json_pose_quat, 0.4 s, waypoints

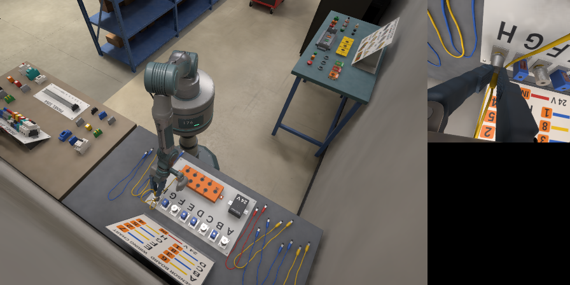R 521 -246 77, 35 -35 -87, 72 70 1, 12. Base. Camera 1019 -147 1254, -52 18 -84, 25 97 5
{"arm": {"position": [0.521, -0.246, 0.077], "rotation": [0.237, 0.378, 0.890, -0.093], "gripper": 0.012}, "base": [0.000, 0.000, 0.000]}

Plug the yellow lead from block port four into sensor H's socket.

{"arm": {"position": [0.521, -0.246, 0.075], "rotation": [0.236, 0.378, 0.890, -0.091], "gripper": 0.022}, "base": [0.001, -0.001, 0.000]}
